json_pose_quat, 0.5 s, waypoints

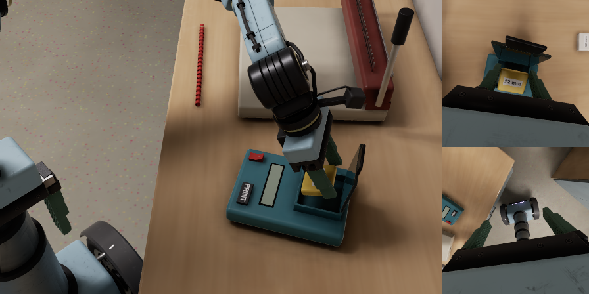R 417 -27 305, 0 0 -100, 0 -100 0, 110. L 490 436 103, 42 25 -87, 52 -85 1, 59. Camera 755 -42 763, -49 44 -75, 68 74 -1
{"right": {"position": [0.417, -0.027, 0.305], "rotation": [0.000, -1.000, 0.000, 0.000], "gripper": 0.110}, "left": {"position": [0.490, 0.436, 0.103], "rotation": [0.064, -0.932, -0.263, -0.242], "gripper": 0.059}}

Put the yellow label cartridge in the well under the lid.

{"left": {"position": [0.495, 0.441, 0.084], "rotation": [0.066, -0.930, -0.258, -0.254], "gripper": 0.054}}
